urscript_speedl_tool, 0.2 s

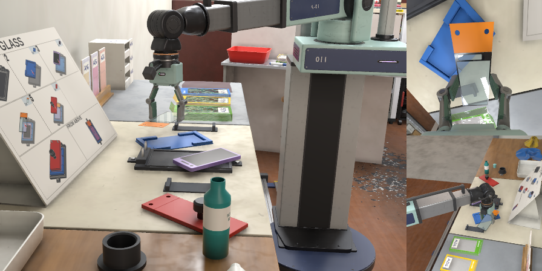R -85 332 1240, 2 100 -5, -95 3 32, 63. Camera 381, 1 29 96, 100 -2 0

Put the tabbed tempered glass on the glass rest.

speedl(in_tool([-0.106, -0.048, 0.001, -0.04, -0.03, 1.65]), a=5)
rq_move(103)
